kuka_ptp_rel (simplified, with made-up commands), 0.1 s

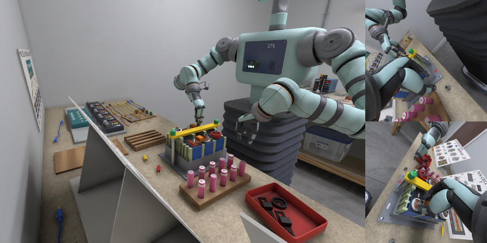R joints 37 40 -44 120 81 -84 24, 368 -54 128, 0 0 -100, 37 93 0, 9, tips 11 25 104, 13 55 105, 5 38 54. L joints 21 46 -29 123 103 -93 -10, 320 138 108, 0 -1 -100, 1 100 -1, 14, tips 13 -21 104, 13 -58 105, 5 -36 62. Torso joints 353. Base. Camera 831 476 378, -55 -76 -34, -81 58 2

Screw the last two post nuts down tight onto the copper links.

R: PTP_REL {A1 0.94, A2 0.62, A3 0.36, A4 0.60, A5 1.59, A6 -0.64, A7 0.41}
R: GRIP(10.4)
R: SET_middle({middle_x 0.0, middle_y -1.0, middle_z 2.2})
L: PTP_REL {A1 -1.98, A2 -1.58, A3 -0.24, A4 -2.06, A5 -2.53, A6 1.21, A7 -3.31}
L: GRIP(13.8)
